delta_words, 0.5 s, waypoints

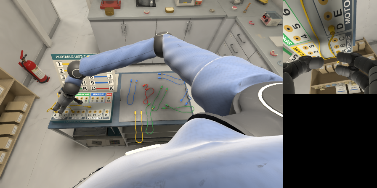R -490 759 389, -57 82 7, -30 -13 -95, 24, tips 0 -24 159, 15 23 160, -15 23 160. Base. Head -25 58. Camera 899, 0 85 52, 100 0 0

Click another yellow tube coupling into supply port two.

R right 72 down 21 away 21 ccw 11 tipright 31 open 1t500499500i500500500m500500499 B500500500 E501500
